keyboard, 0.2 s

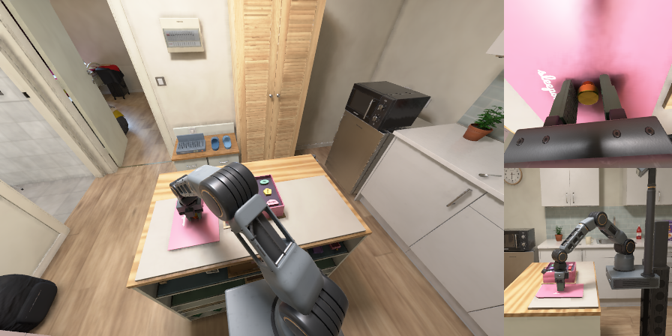R -254 653 421, 1 100 0, 98 -1 19, 33. Base. Camera 1581, 0 66 75, 100 0 0

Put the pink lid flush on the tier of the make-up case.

> x33
